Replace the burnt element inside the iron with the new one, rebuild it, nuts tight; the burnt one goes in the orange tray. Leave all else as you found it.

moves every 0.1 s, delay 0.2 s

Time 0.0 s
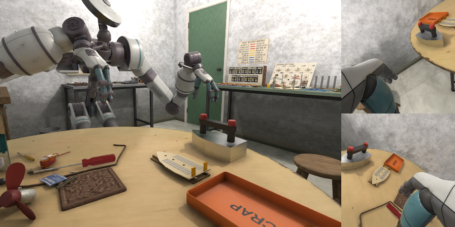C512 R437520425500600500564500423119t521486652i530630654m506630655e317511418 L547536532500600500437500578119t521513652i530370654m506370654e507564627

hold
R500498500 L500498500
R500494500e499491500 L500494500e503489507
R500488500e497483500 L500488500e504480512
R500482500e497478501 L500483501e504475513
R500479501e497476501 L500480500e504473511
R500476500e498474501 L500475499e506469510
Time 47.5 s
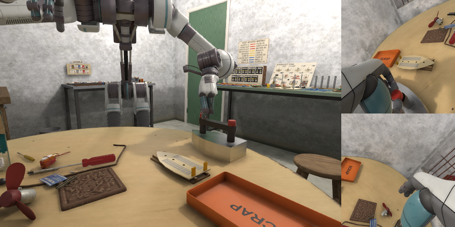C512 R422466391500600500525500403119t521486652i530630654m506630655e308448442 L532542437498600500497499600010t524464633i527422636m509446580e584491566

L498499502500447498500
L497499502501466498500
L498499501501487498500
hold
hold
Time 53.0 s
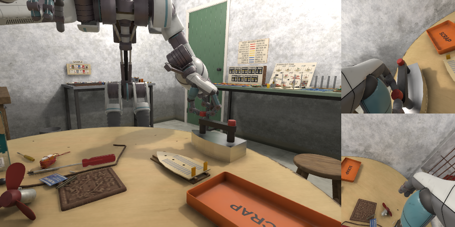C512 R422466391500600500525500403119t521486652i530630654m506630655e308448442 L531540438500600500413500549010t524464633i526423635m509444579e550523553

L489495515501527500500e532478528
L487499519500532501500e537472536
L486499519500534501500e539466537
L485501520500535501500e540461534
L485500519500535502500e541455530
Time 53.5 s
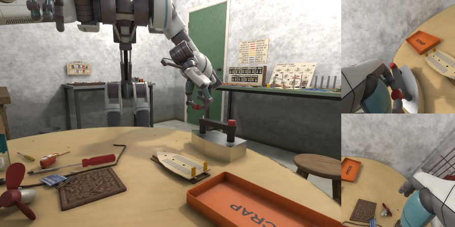C512 R422466391500600500525500403119t521486652i530630654m506630655e308448442 L526536445501600500440500580010t524464633i526423635m509444579e562514562

L485501519500535502500e541452525
L486499518500535502500
L486501520500535502500
L486505519500534502500
L486518518500533502500
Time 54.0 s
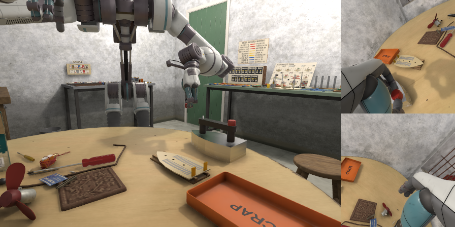C512 R422466391500600500525500403119t521486652i530630654m506630655e308448442 L518536455502600500501500600010t524464633i526423635m509444579e583491575

L488533516500529502500
L493544511500520502500
L497551506500510501500
L499552503500504501500
L499548501t501497499i501504499
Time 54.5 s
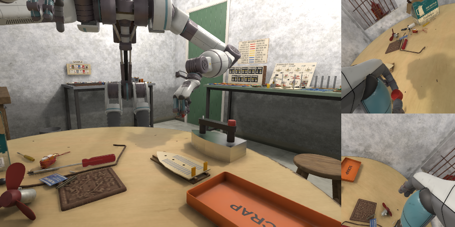C512 R422466391500600500525500403119t521486652i530630654m506630655e308448442 L512551463501600500548500588010t524464633i526423635m509444579e592476576

L500536500t500499500i500502500
L499525501500500500500t500501500i500499500
L500512501
Li500499499
L500500500t500501500
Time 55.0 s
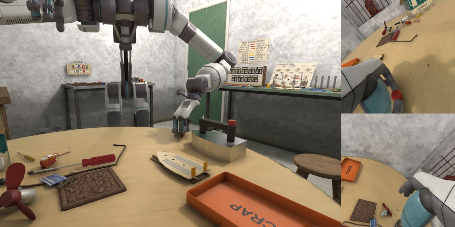C512 R422466391500600500525500403119t521486652i530630654m506630655e308448442 L512571463500600500550500587011t524465633i526422635m509444579e587485577

Lt500504500i500497500
L500500500t500508502i499492500m500501504
Lt500502500i500497500m500500507
L500492500t500501500i499497500m500500507
L500482500t500498499m500500507
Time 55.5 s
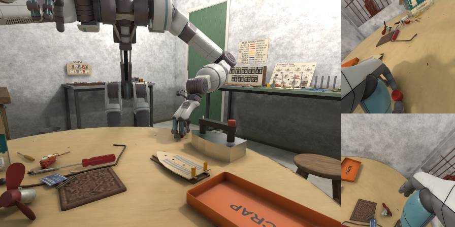C512 R422466391500600500525500403119t521486652i530630654m506630655e308448442 L512571463500600500550500587020t524471634i526416635m509445581e586486577

L501468499m500501506
L501457498m500501505
L504450494500502500500m500500503
L508450489501504500500m500500502
L516455479501506500500
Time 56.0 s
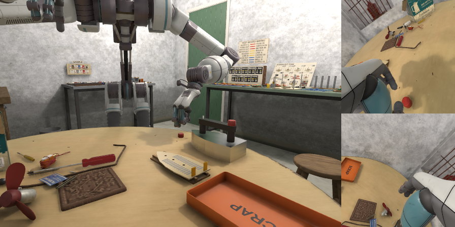C512 R422466391500600500525500403119t521486652i530630654m506630655e308448442 L512556463500600500550500587018t524469633i525415635m509446591e590480577

L523464470500509501500
L529476463500511501500
L532488459501512500500
L533496457501513500500
L533500456500513500500
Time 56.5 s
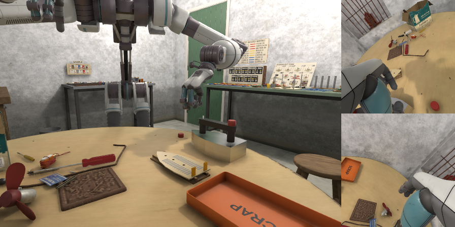C512 R422466391500600500525500403119t521486652i530630654m506630655e308448442 L524536448501600500563500578018t524469633i525415635m509446593e598468566

L534502457500513500500
L533502458500514500500
L532502459500513500500
L531502460500512500500
L525502467500510499500
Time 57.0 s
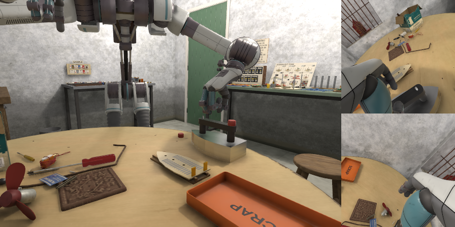C512 R422466391499600500525500403119t521486652i530630654m506630655e308448442 L541536425500600500581500559018t524469633i525415635m509446593e595475547

L518500477500507499500
L510500488500504499500
hold
hold
hold
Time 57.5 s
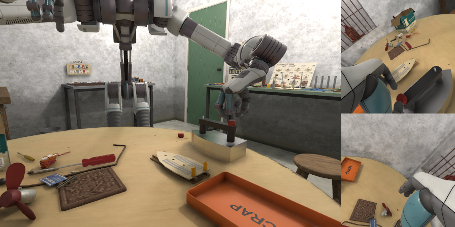C512 R422466391500600500525500403119t521486652i530630654m506630655e308448442 L551537411499600501588500547018t524469633i525415635m509446593e591479531

hold
L500502500499505500500
L500504500499510500500
L500507499500517500500
L499509499501522499500
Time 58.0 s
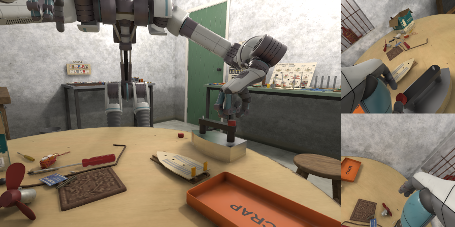C512 R422466391500600500525500403119t521486652i530630654m506630655e308448442 L551537412500600500591500542018t524469633i525415635m509446593e590479530

L499510499501524499500
L499509499500523500500t500498500i500501500
L499506500500517500500t500495500i501505500
L499504500500511500500t500492500i501508500
L500502500501506499500t500490500i501510500
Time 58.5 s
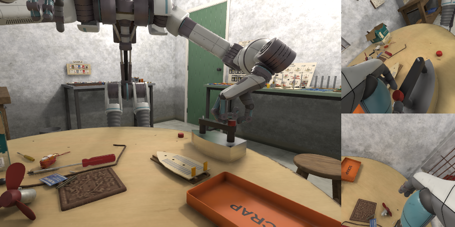C512 R422466391500600500525500403119t521486652i530630654m506630655e308448442 L551542411500600499600500504017t524468633i525416635m509446593e586482520

Lt500501500i500500499m500500499
Lt500499498i500501498m500500497
L500501500500500500500t501497497i501503497m500501496
Lm500500496
L500500500500496500500t501494499i501505499m500500496
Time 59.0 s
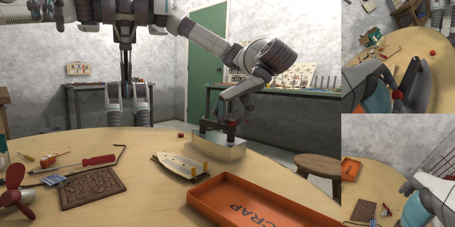C512 R422466391500600500525500403119t521486652i530630654m506630655e308448442 L551543411501600500600499497011t524465633i526420634m509446591e585482516

L500500500500477500500t500495499m500500496
L501500501500457500500m500500496e515499545
L502500502499451500500t500494499m500500496
L501499502498455500500i500505499m500500496
L501499502498458501500m500500496
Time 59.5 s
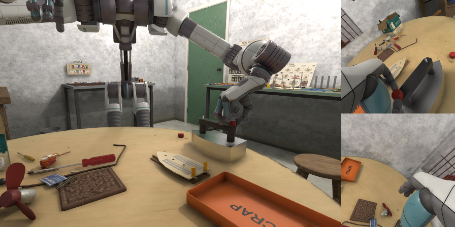C512 R422466391500600500525500403119t521486652i530630654m506630655e308448442 L552543411501600501592499538009t523463632i527421635m509446584e588482525

L500500501498459501500e499509535
L499500501498460500500t502495498m500499498e482532532
L499500502499460500500e465552527
L499500502499459500500e455558520
L500500502499459499500
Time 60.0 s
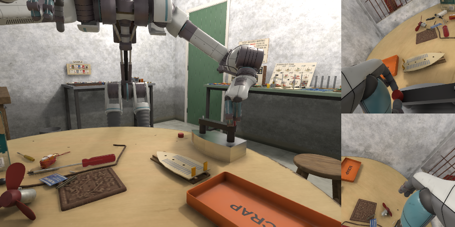C512 R422466391500600500525500403119t521486652i530630654m506630655e308448442 L552543412500600501539500592010t523464633i526422635m509445580e588486544

L499500502500457498500e459540503
L499500502501451498500
L499500502500445498500
L498501501500442497500
L498500501501448497500t501496499i500503499
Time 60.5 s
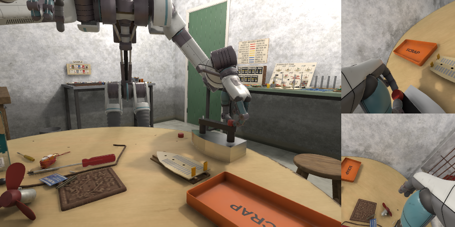C512 R422466391500600500525500403119t521486652i530630654m506630655e308448442 L552543413498600500458499591010t524463633i526422635m509445579e565512549

L498499500501469498500t500499500i500501500
L499500500501488498500t500501500i500499500
L500500500501496498500e500500494
L500500500501505499500t501501500i500499500
L501501499501529500500t501501500i500499500
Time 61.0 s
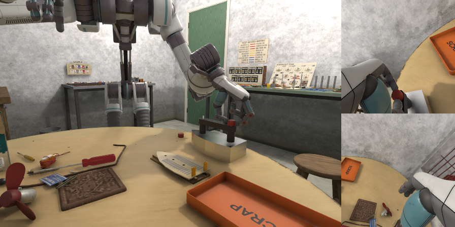C512 R422466391500600500525500403119t521486652i530630654m506630655e308448442 L552542413499600500413500550011t523464633i526421636m509445579e543525537

L501501498500550500500t500504500i499496500e553472535
L502500499499557501500t500506500i499494499m500501505
L502499500499556502500t500505500m500501508
L501499499499551502500t501501500i500498499m500501509
L500498498499546502500m500500508
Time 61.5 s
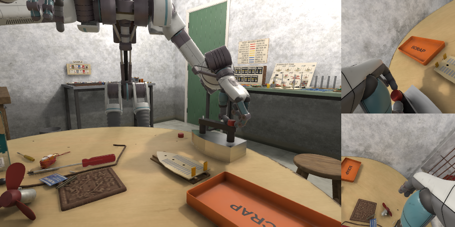C512 R422466391500600500525500403119t521486652i530630654m506630655e308448442 L552543413502600501467499594019t524470633i525415635m509446582e562514547

L499499498500544502500t500498500i500501500
L500499498500543502500m500499503
L500499498500542503500m500499502
L500499498500543503500
L499500498500545502500m500500501
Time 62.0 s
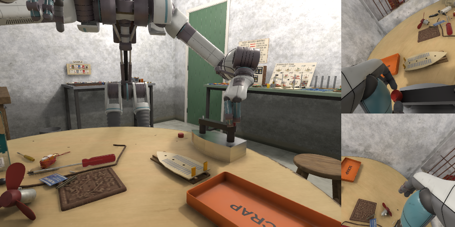C512 R422466391500600500525500403119t521486652i530630654m506630655e308448442 L552543412502600500549499587018t524469633i525415635m509446592e583494546

L498500498501546501500t500499500i500501500
L498499499501550501500t500496500i500505500
L498499499501552501500t500492500i501508500
L498498498501536501500t500490500i501510500
L499499499502516500500t500501500i500501499m500500499
